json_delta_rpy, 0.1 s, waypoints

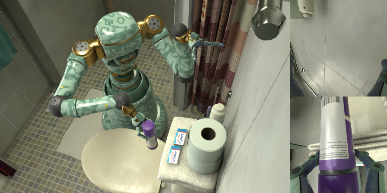R 519 -68 383, 71 32 -63, -40 92 1, 40, tips 0 -27 96, 0 23 97. L 454 217 619, 98 15 9, -15 99 -8, 83, tips 0 64 87, 0 -64 87. Camera 951 -214 1284, -55 18 -82, 43 90 -9

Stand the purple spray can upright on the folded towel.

{"right": {"position": {"x": 3.1, "y": 14.7, "z": 98.4}, "rotation": {"roll": 0.6, "pitch": -0.6, "yaw": -1.7}, "grip": 0.31, "thumb": {"thumb_x": 0.0, "thumb_y": 25.8, "thumb_z": -7.6}, "index": {"index_x": 0.0, "index_y": -35.2, "index_z": -16.9}}, "left": {"position": {"x": -0.3, "y": 0.4, "z": 0.1}, "rotation": {"roll": 0.1, "pitch": 0.3, "yaw": -0.3}, "thumb": {"thumb_x": 0.0, "thumb_y": -0.4, "thumb_z": -0.1}, "index": {"index_x": 0.0, "index_y": -0.5, "index_z": -0.4}}}
